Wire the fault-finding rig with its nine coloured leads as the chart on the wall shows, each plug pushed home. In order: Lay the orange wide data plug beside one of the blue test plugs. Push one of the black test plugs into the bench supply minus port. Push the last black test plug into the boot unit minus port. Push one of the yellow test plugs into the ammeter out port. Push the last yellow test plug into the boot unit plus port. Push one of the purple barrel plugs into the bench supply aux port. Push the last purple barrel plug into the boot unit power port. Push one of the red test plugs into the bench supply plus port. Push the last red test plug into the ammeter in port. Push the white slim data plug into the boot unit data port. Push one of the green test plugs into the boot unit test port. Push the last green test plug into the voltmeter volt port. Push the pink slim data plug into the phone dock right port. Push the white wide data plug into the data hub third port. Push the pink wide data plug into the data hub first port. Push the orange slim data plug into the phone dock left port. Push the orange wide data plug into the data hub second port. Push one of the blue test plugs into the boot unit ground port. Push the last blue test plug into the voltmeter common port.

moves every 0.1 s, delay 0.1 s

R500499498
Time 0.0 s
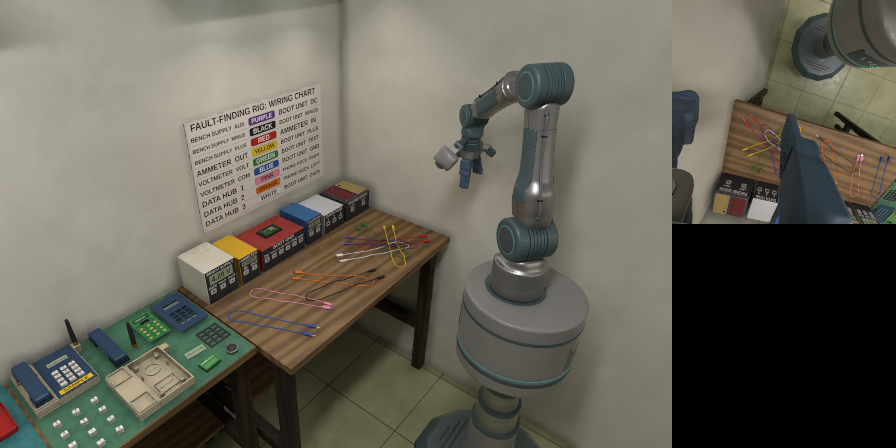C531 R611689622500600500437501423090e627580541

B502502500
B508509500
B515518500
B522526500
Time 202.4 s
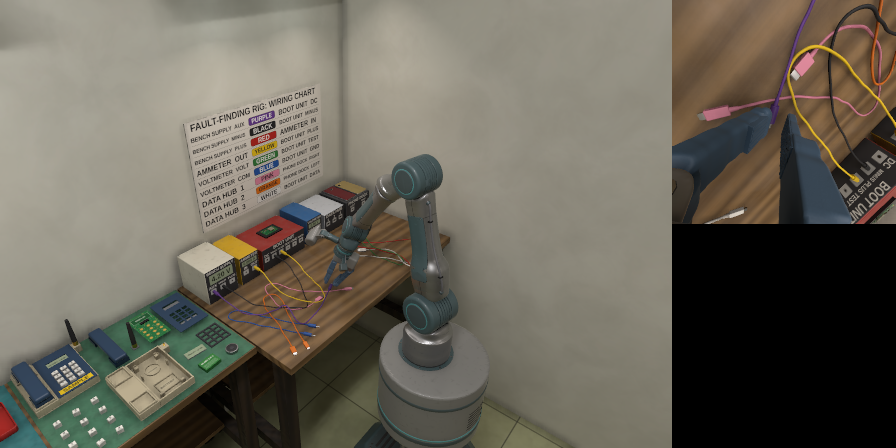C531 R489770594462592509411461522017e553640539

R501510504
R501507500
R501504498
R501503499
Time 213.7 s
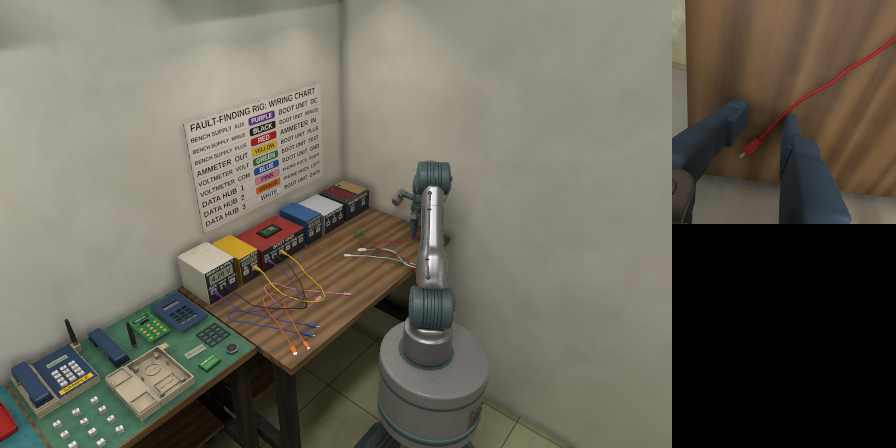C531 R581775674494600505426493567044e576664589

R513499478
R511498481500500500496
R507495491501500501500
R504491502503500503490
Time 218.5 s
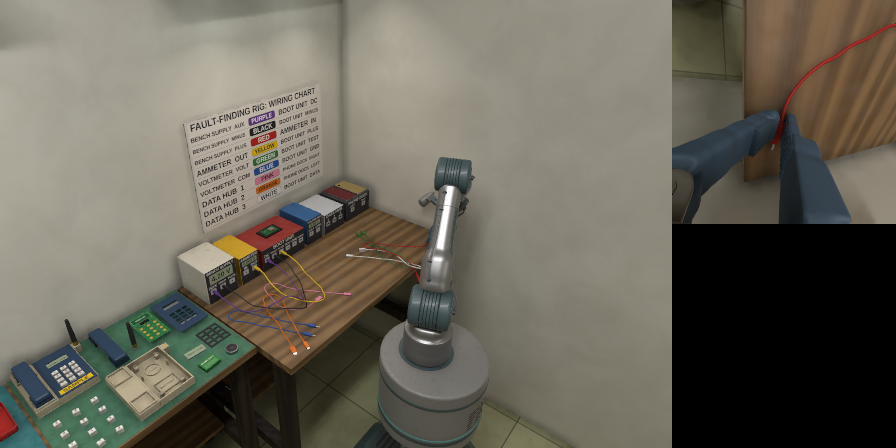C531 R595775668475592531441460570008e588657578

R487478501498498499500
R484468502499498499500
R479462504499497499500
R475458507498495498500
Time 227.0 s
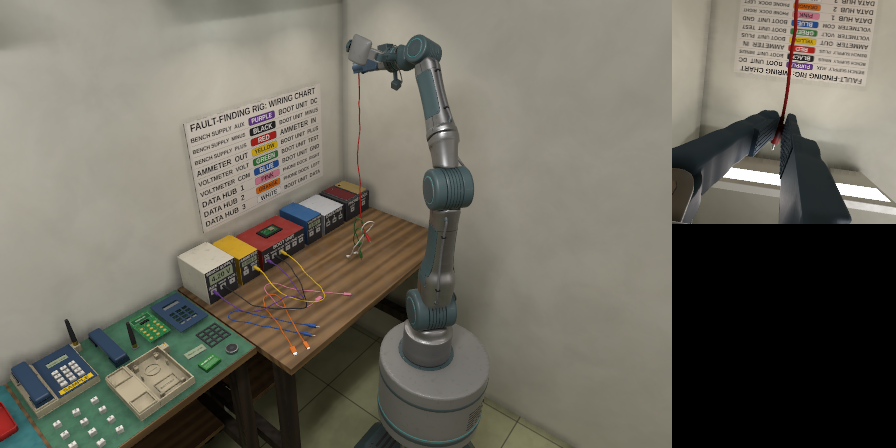C531 R514586620433529568426484434008e569637515

R500494499501500501500
R499489500503500503500
R498482502506500506500
R498476502508500508500
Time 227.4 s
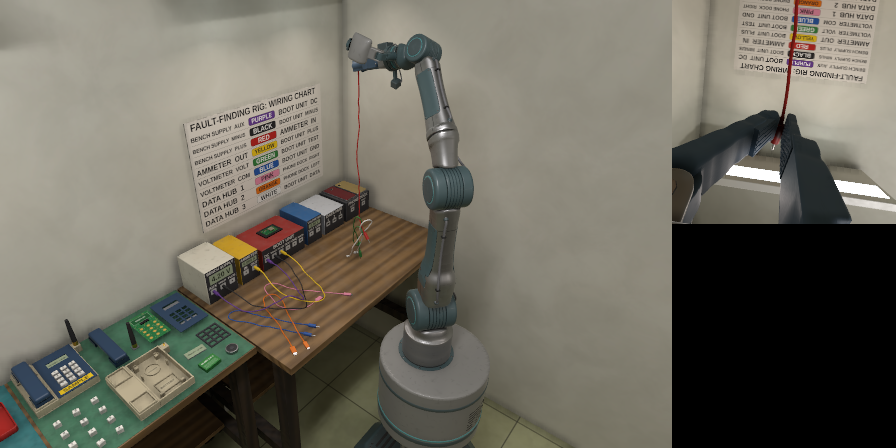C531 R513584621432527569427484434008e569637515

R498471502509500509500
R498469501510501509500
R499469500510501509500
R500471499509500509500
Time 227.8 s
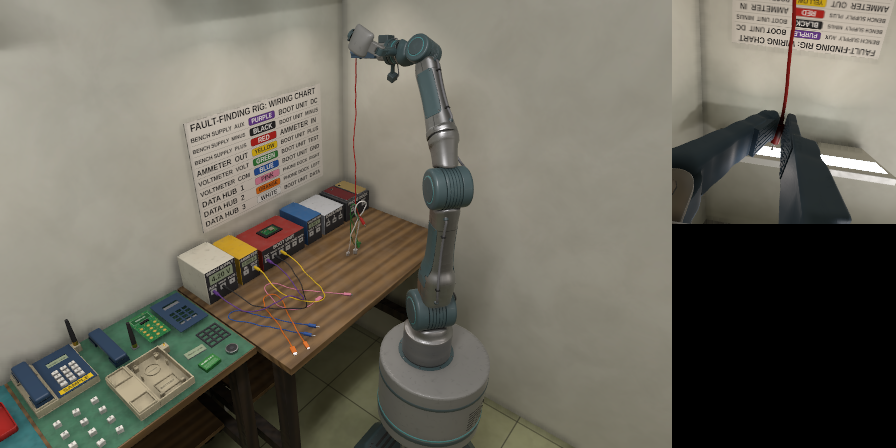C531 R512571622430507571429484432008e569637515

R501476499508500508500
R502481498506500506500
R502487497504500504500
R501492498503500503500
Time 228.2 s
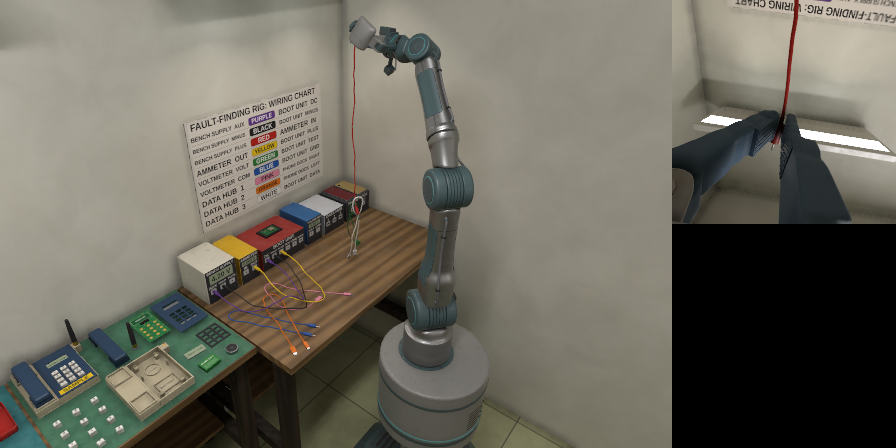C531 R512563622430495571430484430008e569637515

hold
hold
R501498498
hold
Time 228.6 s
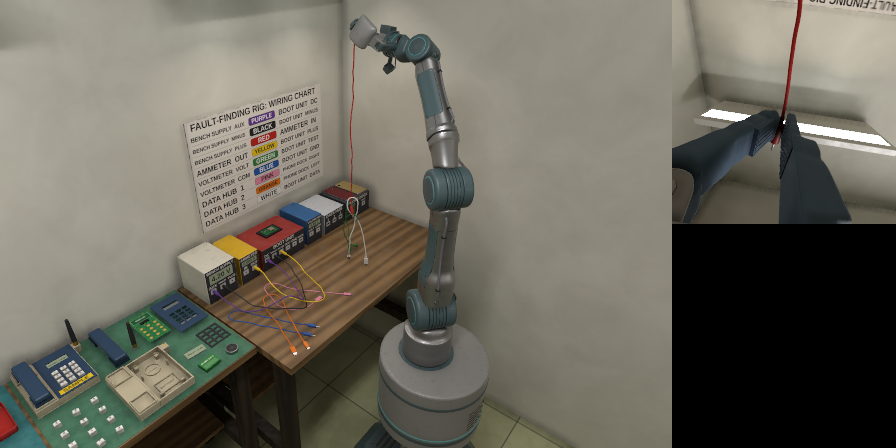C531 R512561622430491571431484430008e569637515

hold
hold
hold
hold
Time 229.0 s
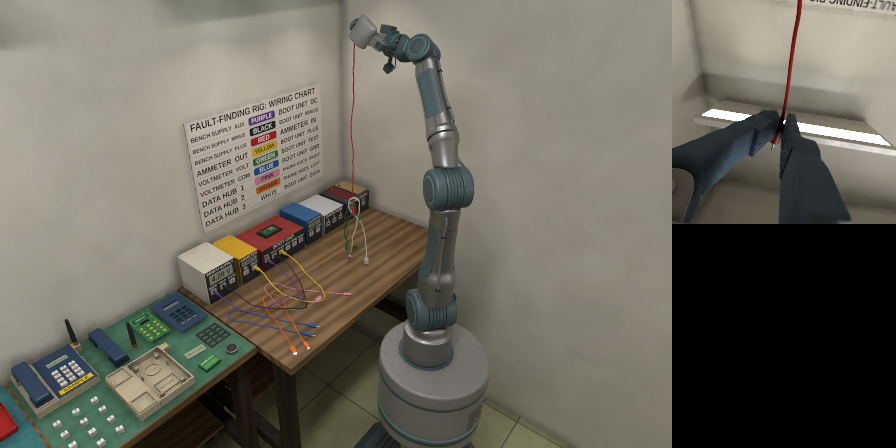C531 R512561622430491571431484430008e569637515

hold
hold
hold
hold
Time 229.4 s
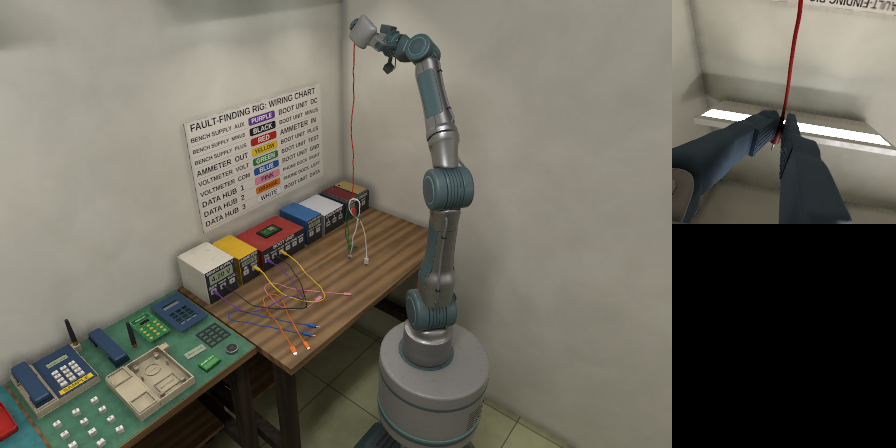C531 R512561622430491571431484430008e569637515

hold
hold
hold
hold
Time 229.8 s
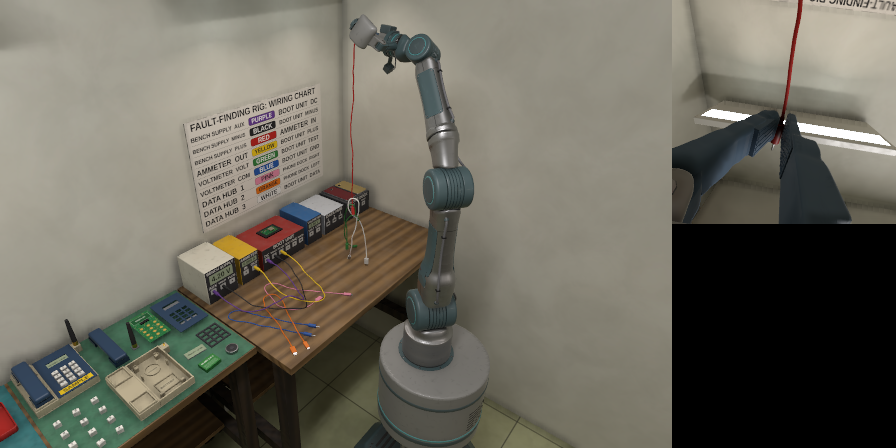C531 R512561622430491571431484430008e569637515

hold
hold
hold
hold
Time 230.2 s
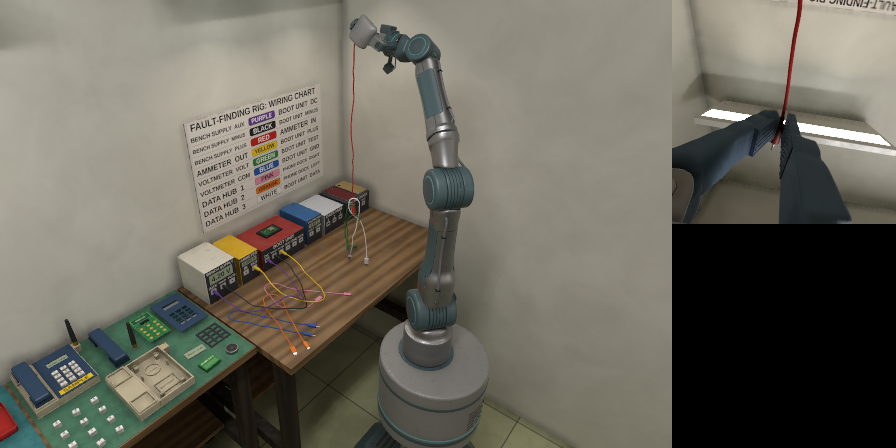C531 R512561622430491571431484430008e569637515

hold
hold
hold
hold
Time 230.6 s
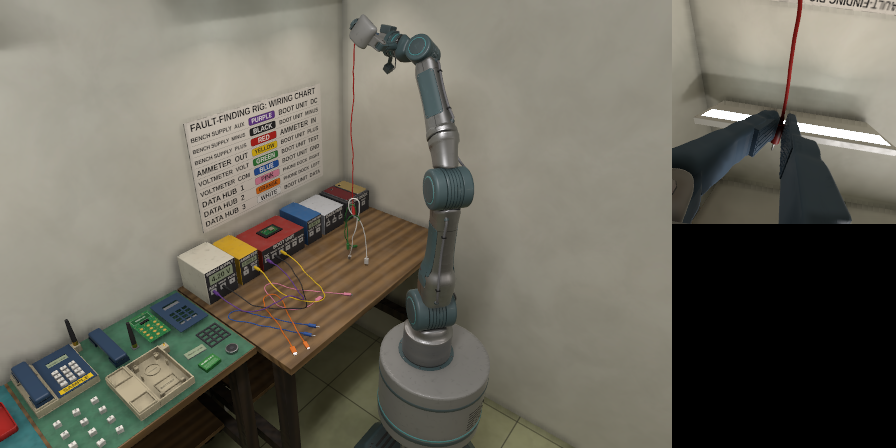C531 R512561622430491571431484430008e569637515

hold
hold
R499499497
R496499496500499500500
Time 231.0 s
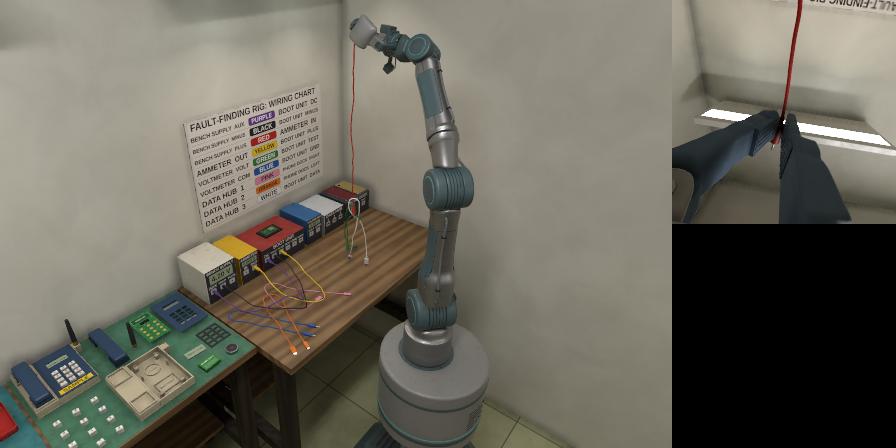C531 R512561622430491571431484430008e569637515

R494498494500498500500
R493498494500497500500
R492499493500497500500
R491499492500497500500
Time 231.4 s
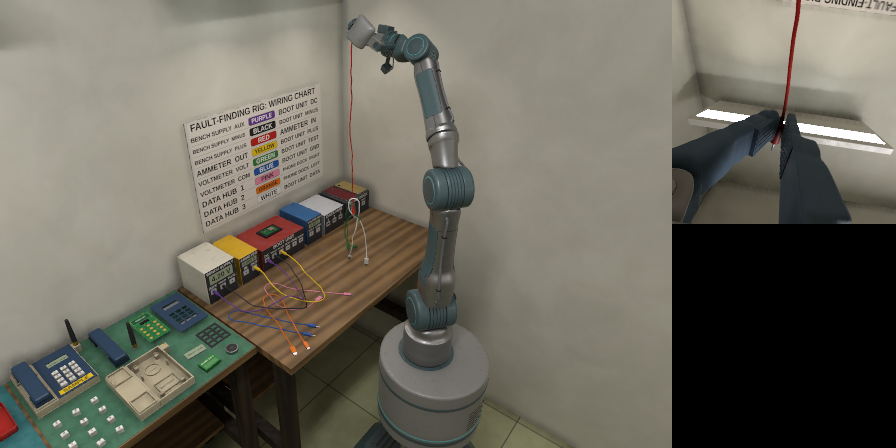C531 R509561620428491569433484428008e569637515

R490498491500497500500
R489498491500496500500
R488499491501496500500
R487499490501496500500
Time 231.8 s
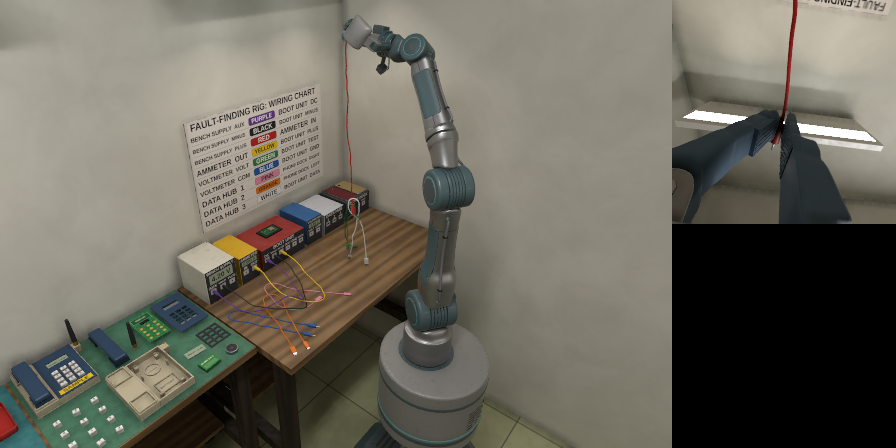C531 R505561618425491566436484425008e569637515

R487498488500495500500
R486498487500495500500
R485499486500495500500
R484499485500495500500
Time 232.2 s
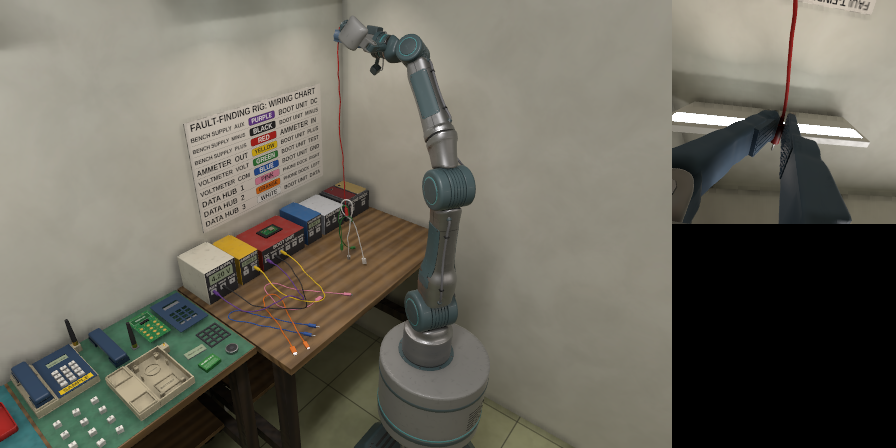C531 R499561614421491561441484421008e569637515

R484499484500494500500
R484499484500494500500
R484499484500494500500
R484498483500494501500
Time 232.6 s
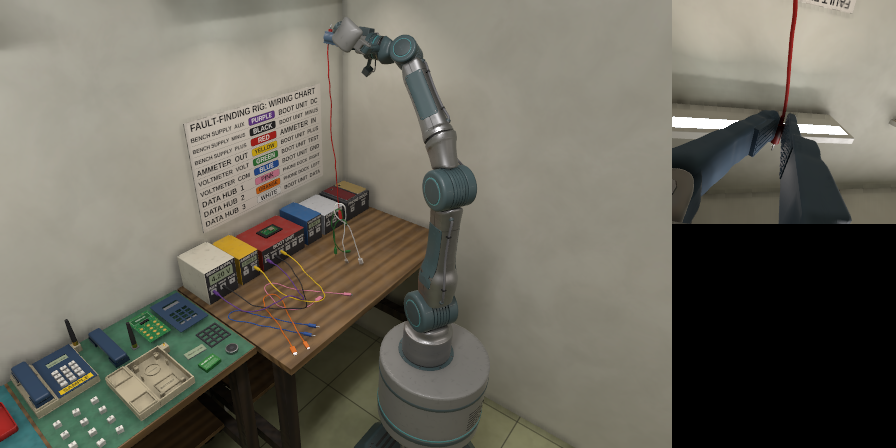C531 R492561608417491555447484417008e570637515

R485498483500494501500
R486498483500494500500
R489499485500495500500
R491499488500496500500
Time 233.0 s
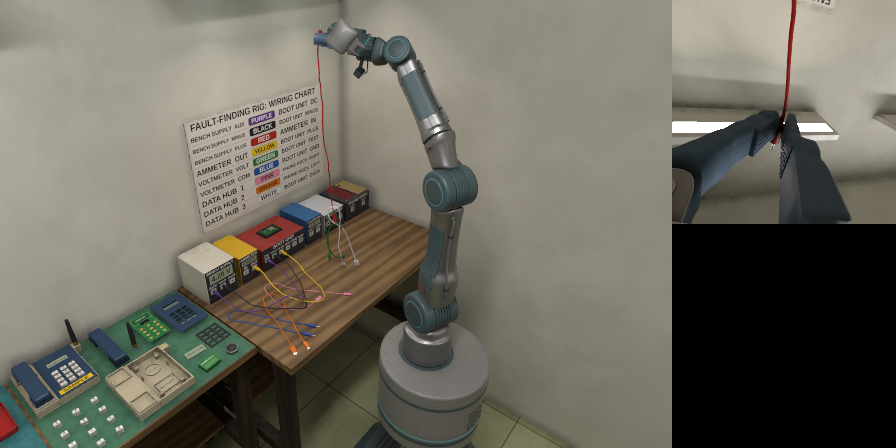C531 R485561601413491548454484413008e570637516

R493498490501497500500
R496498493501498500500
R499499496
hold
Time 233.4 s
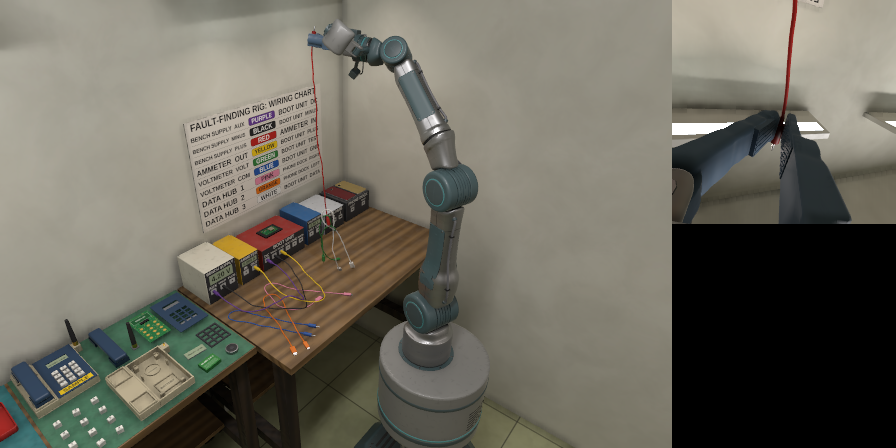C531 R481561598411491544458484411008e571637516

hold
hold
hold
hold
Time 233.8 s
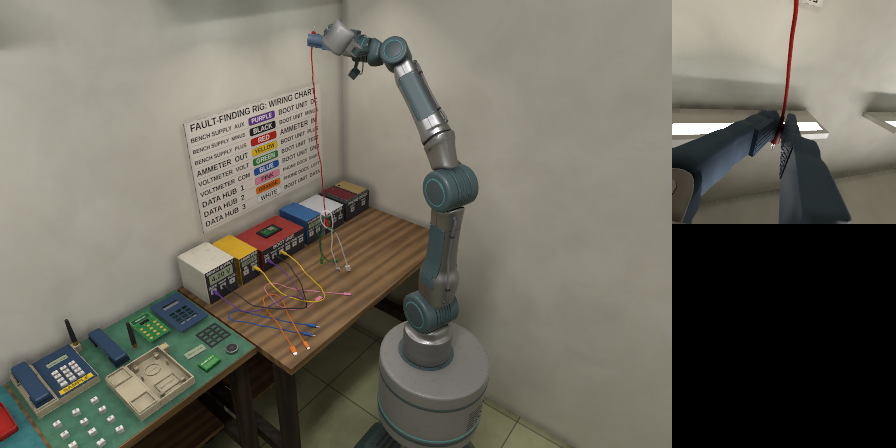C531 R481561597411491544458484411008e571637516

hold
R502499499
hold
hold
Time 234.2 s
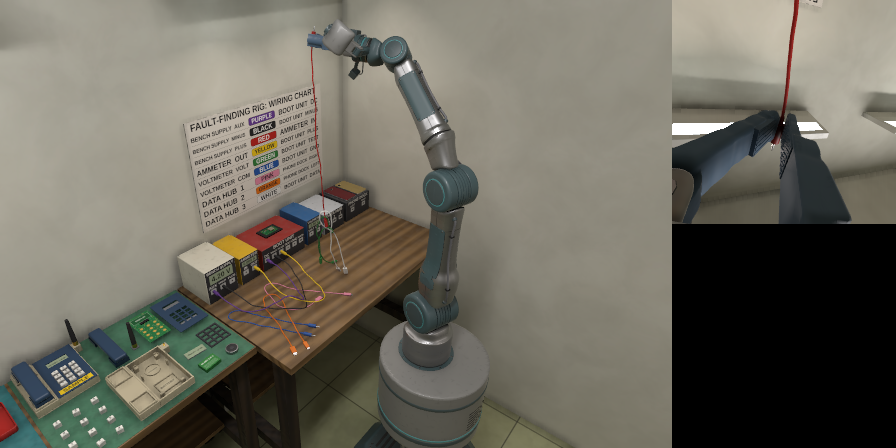C531 R481561597411491544458484411008e571637515

hold
hold
hold
hold
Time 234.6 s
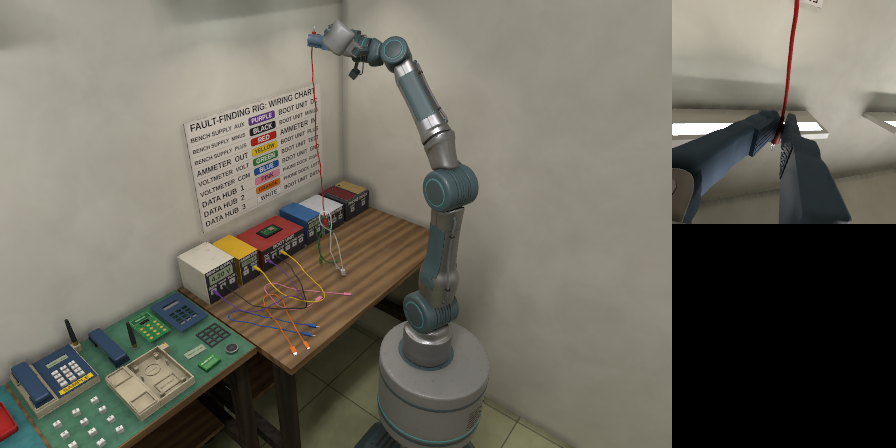C531 R481561598411491544458484411008e571637515

hold
hold
hold
hold
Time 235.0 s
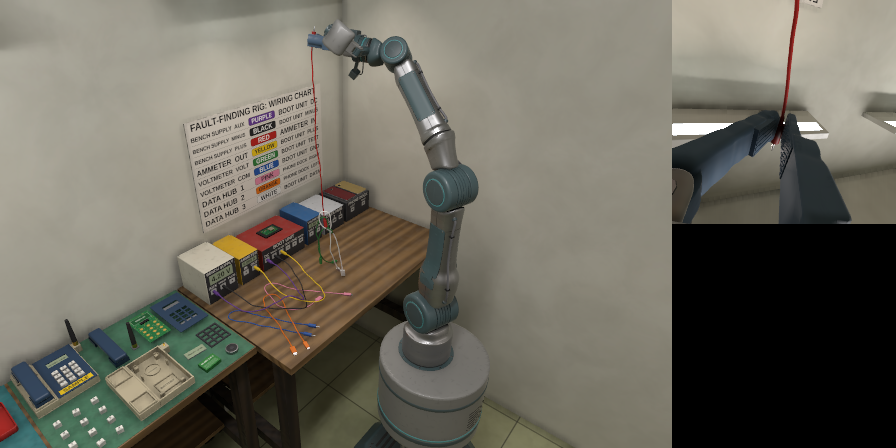C531 R481561598411491544458484411008e571637515

hold
hold
hold
hold
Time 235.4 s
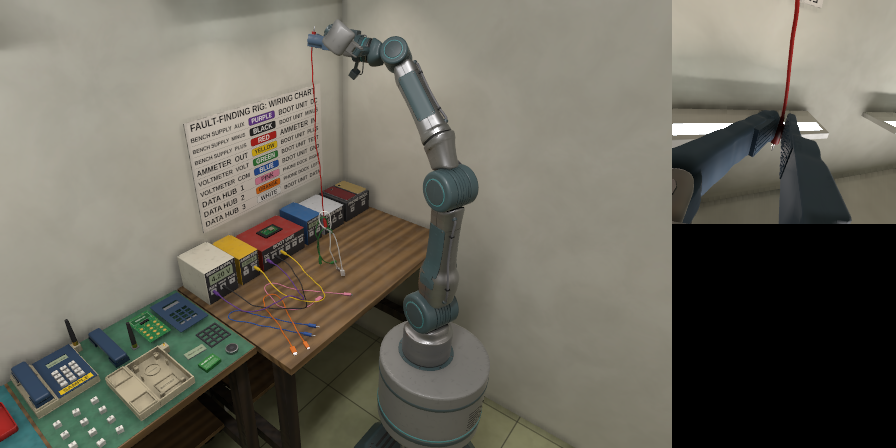C531 R481561598411491544458484411008e571637515

hold
hold
hold
hold
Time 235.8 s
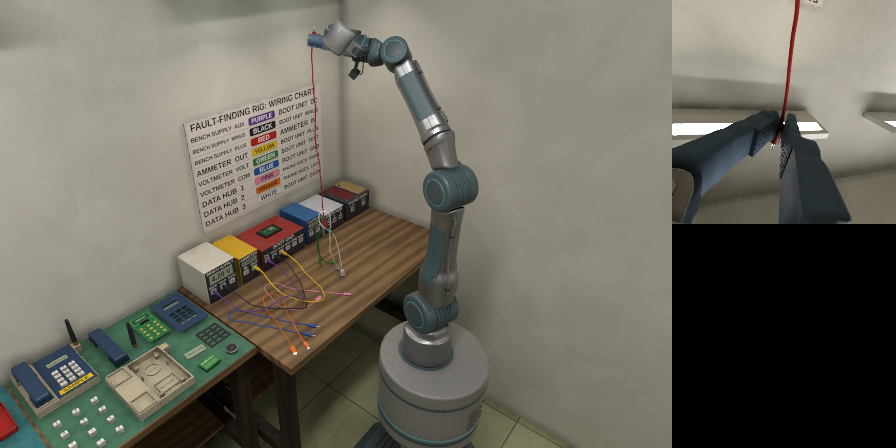C531 R481561598411491544458484411008e571637515

hold
hold
hold
hold
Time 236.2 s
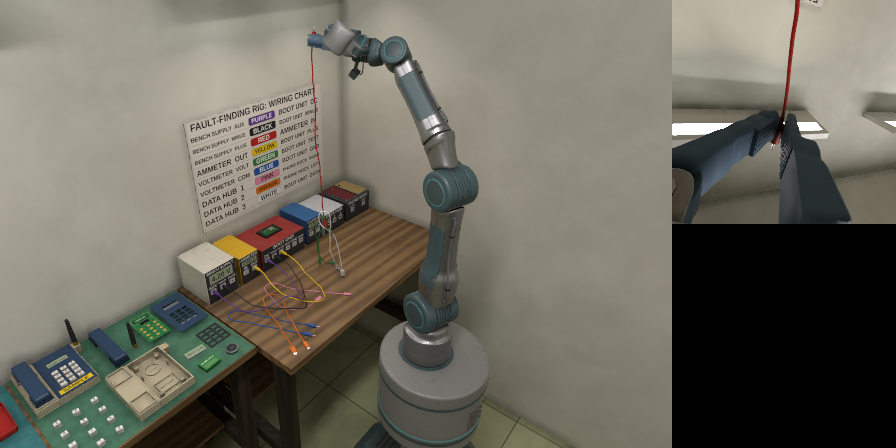C531 R481561598411491544458484411008e571637515

hold
hold
hold
hold
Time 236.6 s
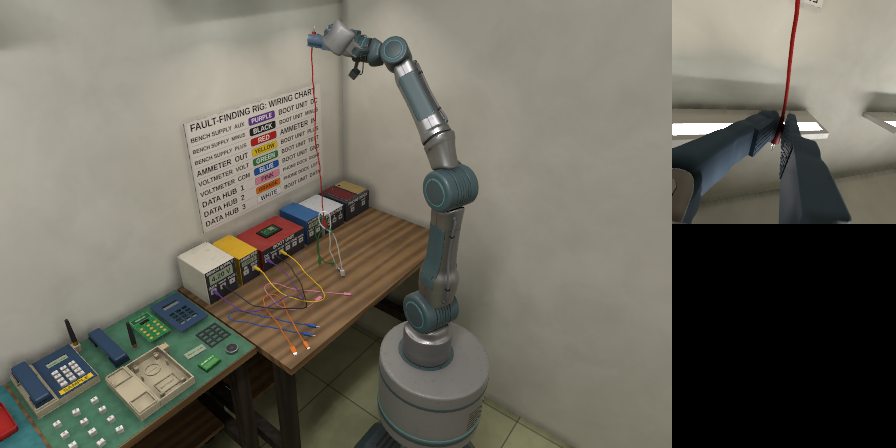C531 R481561598411491544458484411008e571637515

hold
hold
R502498500
R503498501500501500500
R505498504500502501500
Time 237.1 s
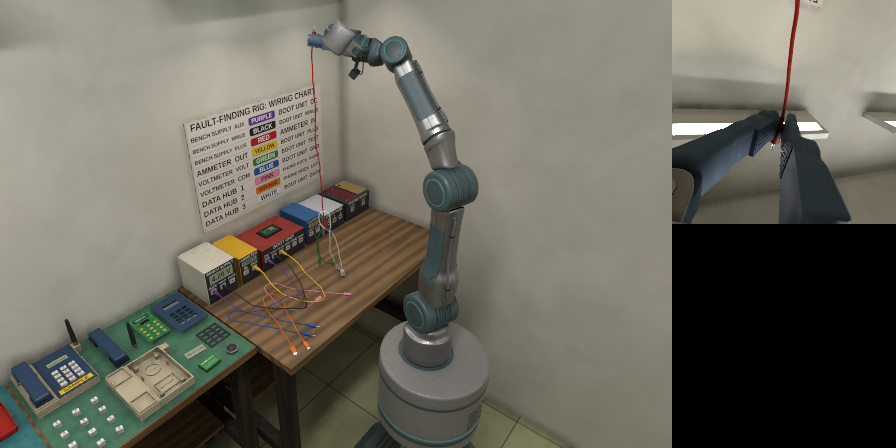C531 R481561598411491544458484411008e571637516

R507498507501502501500
R510497511501503501500
R511497514501505501500
R513496517502506502500
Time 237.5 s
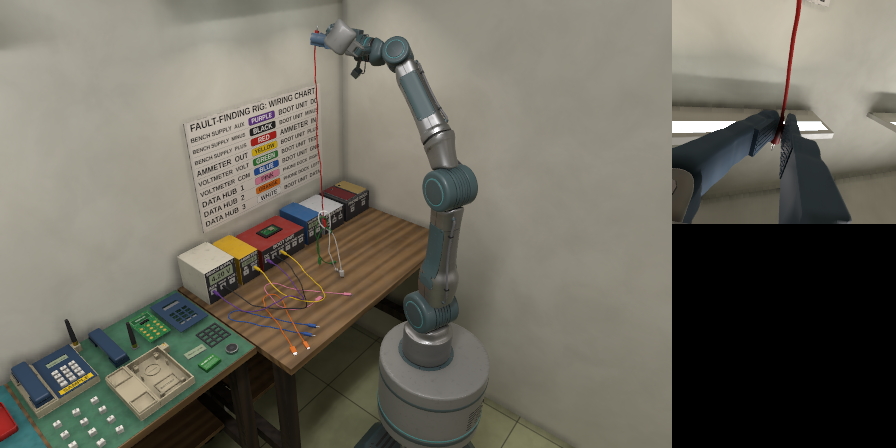C531 R484560601412490546455484412008e570637516

R515496520502506502500
R518496523502507502500
R520496526502508502500
R522496529503509502500
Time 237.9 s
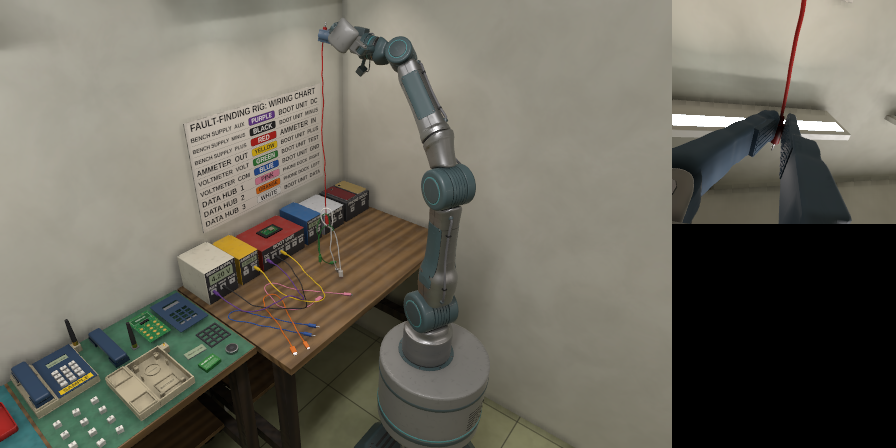C531 R489559610417486554448485416008e569637517

R524495532503509503500
R526496535503510503500
R528496538504511502500
R529496539504511502500
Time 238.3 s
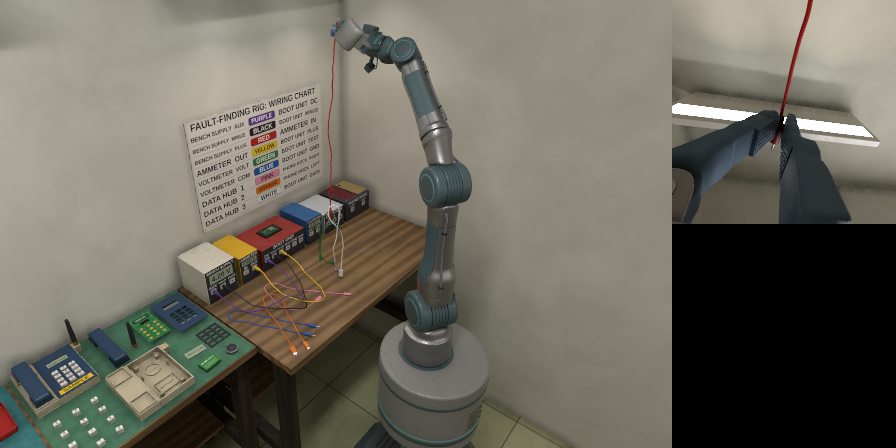C531 R499558624425482563438487423008e568637520

R531496541504510503500
R532496542504510503500
R532497542504510502500
R530497540504510502500
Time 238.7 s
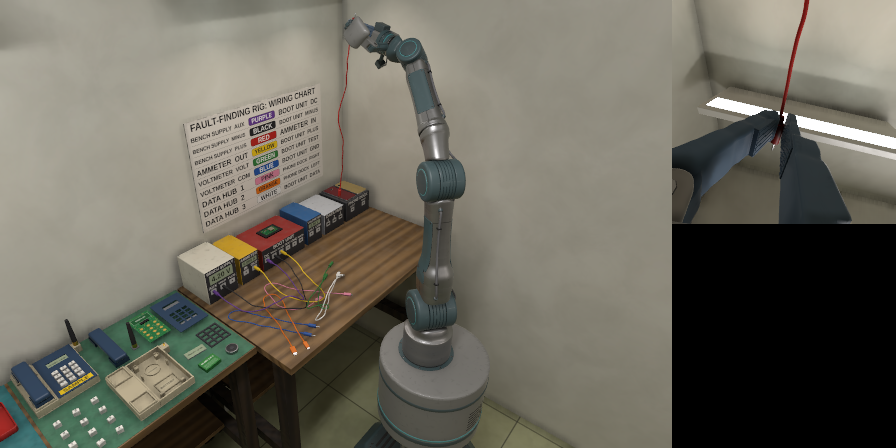C531 R512557642435476572428489432008e566637528

R528497538504509502500
R526497534504508501500
R524498531503507501500
R522498528503506502500
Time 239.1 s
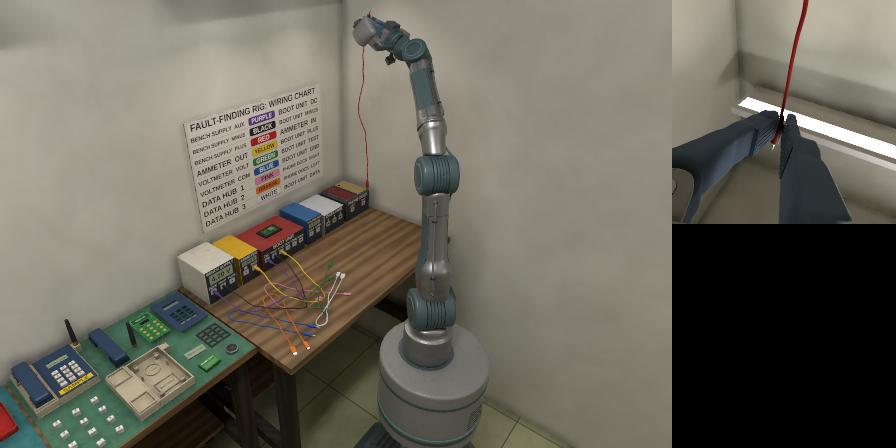C531 R525556661446471579419491442008e566639542

R520498525503506501500
R518498522502505501500
R515498518502504501500
R513499516502503501500
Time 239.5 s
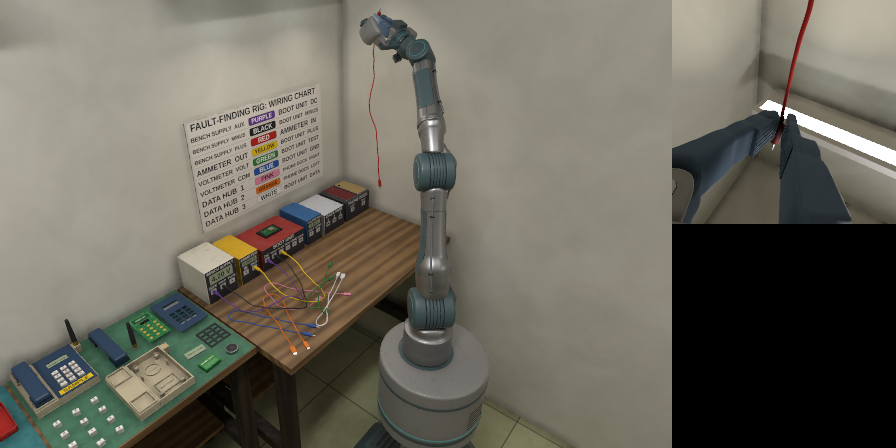C531 R533556672452467582415492447008e567642552

R511499513502503500500
R509498510
R507498507501502501500
R505499504
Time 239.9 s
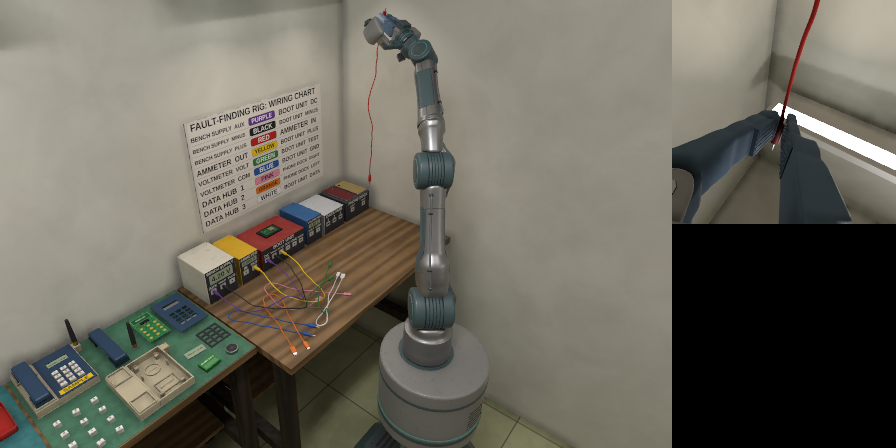C531 R537556679455466583414493450008e568644558

R503498501501501500500
hold
hold
hold
